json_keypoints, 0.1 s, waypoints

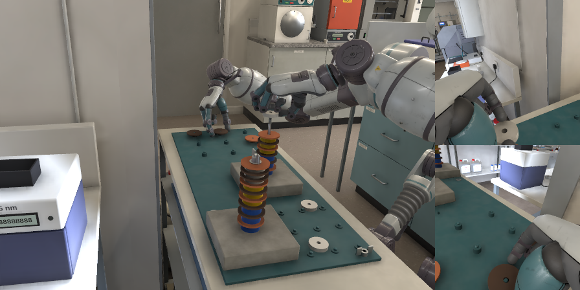R 520 -627 29, -5 42 -91, 99 13 0, 43, tips 21 14 153, 21 101 155, 9 54 93. L 664 -257 216, -6 -48 -87, -83 51 -23, 18, tips 25 -31 134, 25 -84 136, 8 -55 85. Camera 1363 349 506, -60 -70 -39, -77 64 3
{"right": {"points": [526.6, -677.2, 138.2, 489.0, -631.2, 29.3, 551.7, -623.2, 29.3], "thumb": [21.3, 14.1, 153.3], "index": [21.5, 101.1, 154.9], "middle": [8.8, 54.1, 92.8]}, "left": {"points": [671.6, -199.0, 320.4, 648.4, -247.0, 211.2, 680.1, -266.7, 219.9], "thumb": [24.5, -30.7, 133.6], "index": [25.4, -84.0, 135.5], "middle": [8.4, -54.8, 84.8]}}

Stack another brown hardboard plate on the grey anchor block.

{"right": {"points": [527.0, -677.2, 138.6, 491.0, -630.9, 29.7, 550.0, -623.3, 29.8], "thumb": [21.3, 17.6, 153.3], "index": [21.5, 98.1, 154.9], "middle": [8.8, 54.1, 92.9]}, "left": {"points": [671.8, -198.9, 316.6, 654.7, -250.7, 209.1, 674.0, -262.7, 214.4], "thumb": [24.6, -32.7, 132.4], "index": [26.4, -79.3, 133.7], "middle": [8.4, -54.7, 83.6]}}
